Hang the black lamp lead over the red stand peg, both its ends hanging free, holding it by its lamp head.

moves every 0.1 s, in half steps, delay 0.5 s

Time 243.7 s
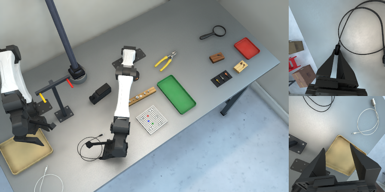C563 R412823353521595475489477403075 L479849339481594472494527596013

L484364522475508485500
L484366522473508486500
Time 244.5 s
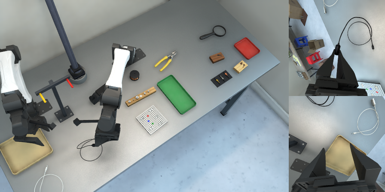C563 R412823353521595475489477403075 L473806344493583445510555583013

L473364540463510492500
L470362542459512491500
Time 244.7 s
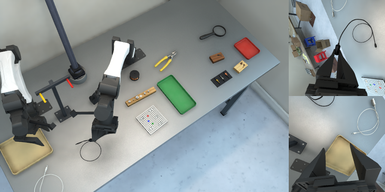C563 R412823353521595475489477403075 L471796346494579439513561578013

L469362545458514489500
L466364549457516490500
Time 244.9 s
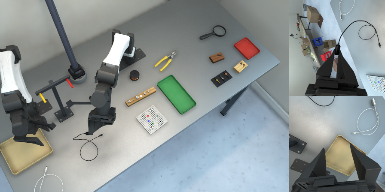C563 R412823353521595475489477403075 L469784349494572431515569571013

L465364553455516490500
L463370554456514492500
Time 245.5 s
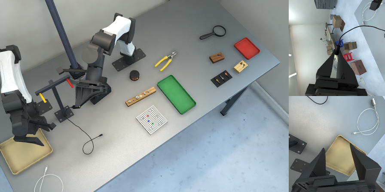C563 R412823353521595475489477403075 L460749361487543411529588538013

L451410574468520502500
L456426569474518503500
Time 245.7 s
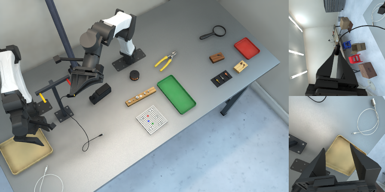C563 R412823353521595475489477403075 L455734367482527405533592520013

L465442561480516505500
L475456547486512507500
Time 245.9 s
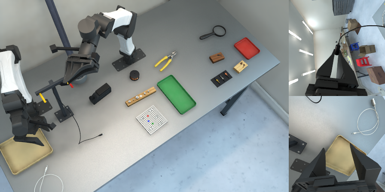C563 R412823353521595475489477403075 L451727372478518404535593510013

L484470535492510506500
L492482521495506503500
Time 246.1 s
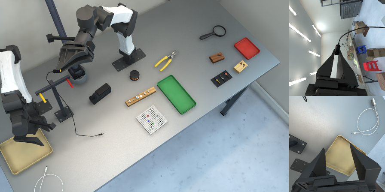C563 R412823353521595475489477403075 L444716380469506405535594495013

L497488512
hold
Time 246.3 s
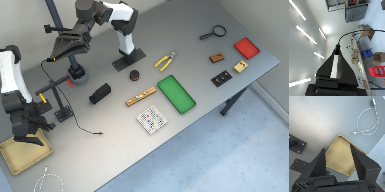C563 R412823353521595475489477403075 L441713385465501406534594489013

hold
hold
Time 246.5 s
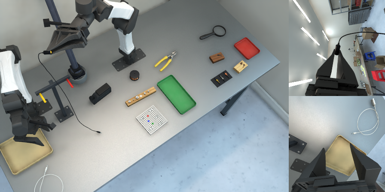C563 R412823353521595475489477403075 L438709388461497408531594484013

hold
hold
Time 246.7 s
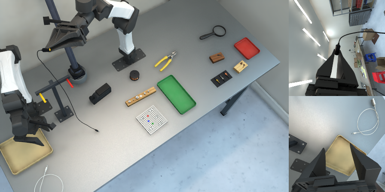C563 R412823353521595475489477403075 L438709390460497408531594484013

hold
hold
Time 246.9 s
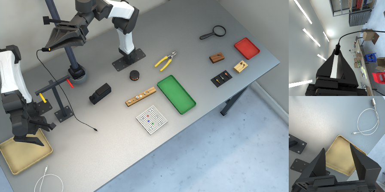C563 R412823353521595475489477403075 L438709390460497408531594484013

hold
hold
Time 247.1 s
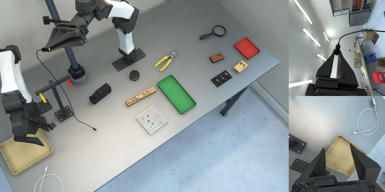C563 R412823353521595475489477403075 L438709390460497408531594484013

hold
hold
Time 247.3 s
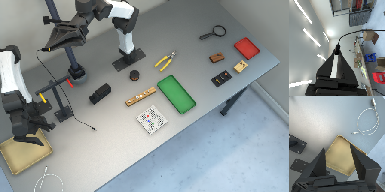C563 R412823353521595475489477403075 L438709390460497408531594484013

hold
hold
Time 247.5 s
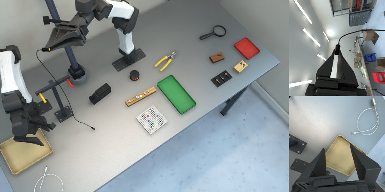C563 R412823353521595475489477403075 L438709390460497408531594484013

hold
hold
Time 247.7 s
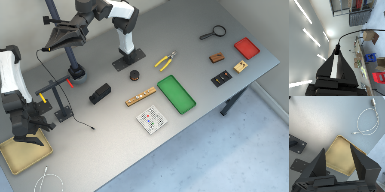C563 R412823353521595475489477403075 L438709390460497408531594484013

hold
hold
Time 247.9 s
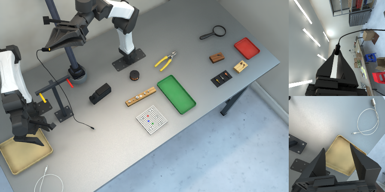C563 R412823353521595475489477403075 L438709390460497408531594484013

hold
hold
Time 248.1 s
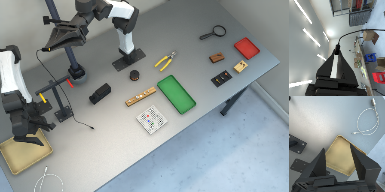C563 R412823353521595475489477403075 L438709390460497408531594484013

hold
hold
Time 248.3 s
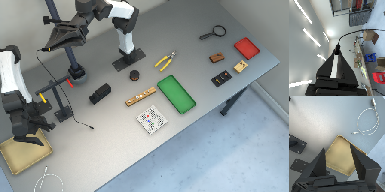C563 R412823353521595475489477403075 L438709390460497408531594484013

hold
hold
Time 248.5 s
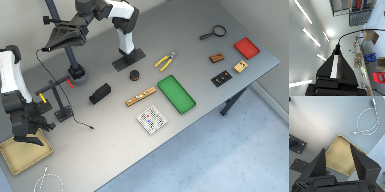C563 R412823353521595475489477403075 L438709390460497408531594484013

hold
hold
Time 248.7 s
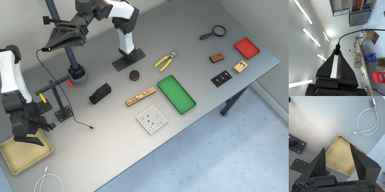C563 R412823353521595475489477403075 L438709390460497408531594484013

hold
hold
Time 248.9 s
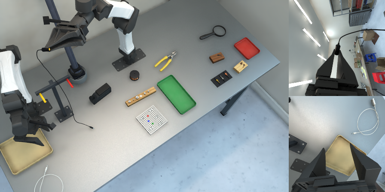C563 R412823353521595475489477403075 L438709390460497408531594484013

hold
hold
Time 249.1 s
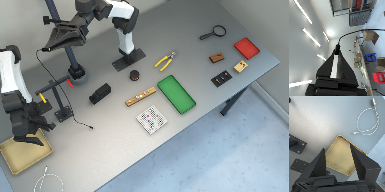C563 R412823353521595475489477403075 L438709390460497408531594484013

hold
hold
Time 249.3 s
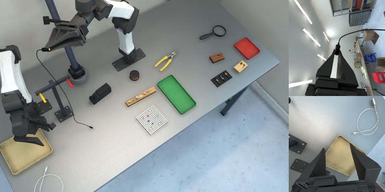C563 R412823353521595475489477403075 L438709390460497408531594484013

hold
hold
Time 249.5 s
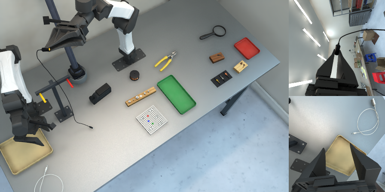C563 R412823353521595475489477403075 L438709390460497408531594484013

hold
L512488516
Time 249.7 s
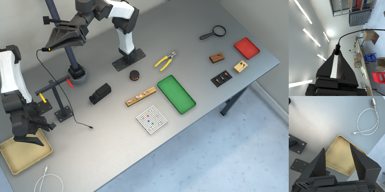C563 R412823353521595475489477403075 L438709390460497408531594484013

L526486526
L544488537502500501500
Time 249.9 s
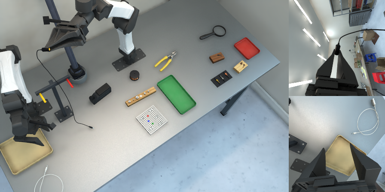C563 R412823353521595475489477403075 L438709390460497408531594484013

L559492543504498499500
L576508548510496501500
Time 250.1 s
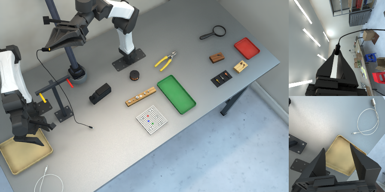C563 R412823353521595475489477403075 L438709390460497408531594484013

L585526554518492503500
L584554556529492506500
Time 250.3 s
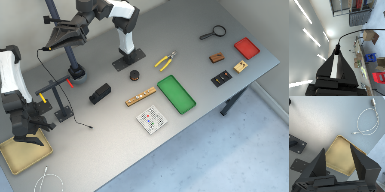C563 R412823353521595475489477403075 L440708392460497409530594483013

L572576557537492508500
L557598549542494507500
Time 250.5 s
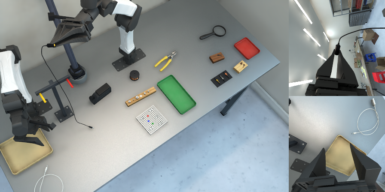C563 R412823353521595475489477403075 L444708394460498408531594484013

L542610543544494506500
L530616533546496506500
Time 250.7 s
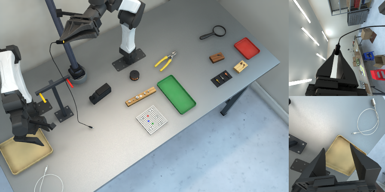C563 R412823353521595475489477403075 L453710400462503407531595490013

L519620528546496506500
L516622519546496506500
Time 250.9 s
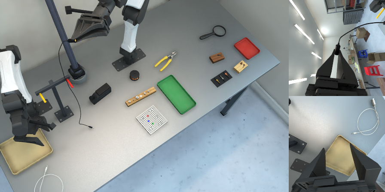C563 R412823353521595475489477403075 L459715404464510407530595499013

L509622511546496506500
L507622504544494508500
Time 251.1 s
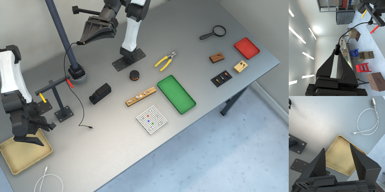C563 R412823353521595475489477403075 L464725408465523409529595513013

L502620501544496508500
L497620497544498508500
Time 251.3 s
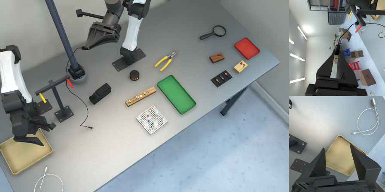C563 R412823353521595475489477403075 L467736411466536413528592527013

L489616493541498509500
L482618489539500510500
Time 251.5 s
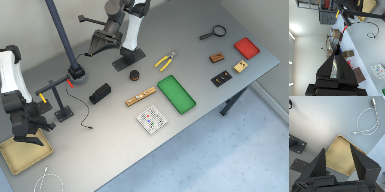C563 R412823353521595475489477403075 L469752412467552421526585545013

L477618485539500510500
L476616483537500510500
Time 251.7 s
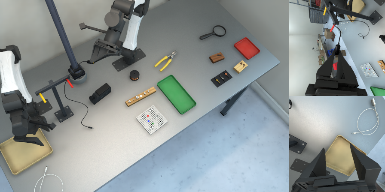C563 R412823353521595475489477403075 L469761412468560426525580554013

L474610481533500509500
L475602479531498508500
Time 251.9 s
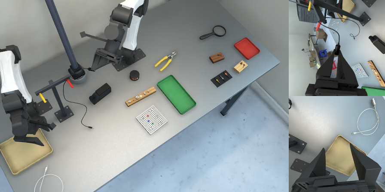C563 R412823353521595475489477403075 L468776411468571438523570568013

L475594479527498509500
L474588481523498508500
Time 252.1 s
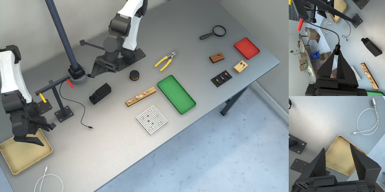C563 R412823353521595475489477403075 L466787410465578447521561576013

L474584483521500508500
L472576480517500507500
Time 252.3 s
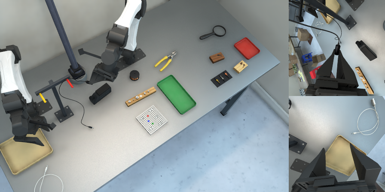C563 R412823353521595475489477403075 L463798408463582457520552583013

L472572482515500506500
L471566484511502505500
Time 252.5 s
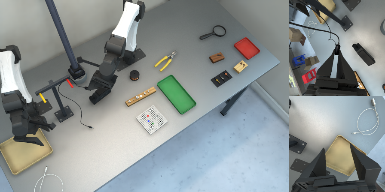C563 R412823353521595475489477403075 L461805407462585462519547586013

L475560485510502503500
L478552488508502502500
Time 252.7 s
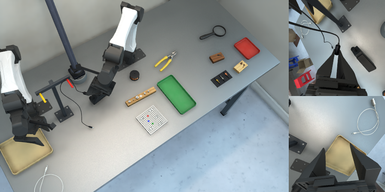C563 R412823353521595475489477403075 L458815404460586469517540590013

L482544491
L485534494504500501500
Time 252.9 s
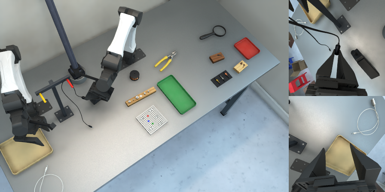C563 R412823353521595475489477403075 L456822402458587473516536592013

L490524497504500501500
L494516500
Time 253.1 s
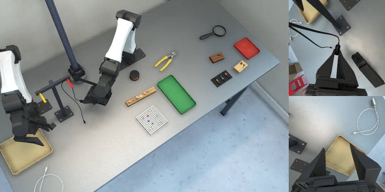C563 R412823353521595475489477403075 L454826401457587475516535592013

hold
hold
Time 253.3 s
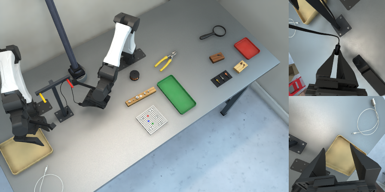C563 R412823353521595475489477403075 L451831399457587477516533593013

hold
hold
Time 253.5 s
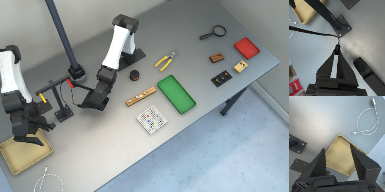C563 R412823353521595475489477403075 L450833398456587477516532593013

hold
hold
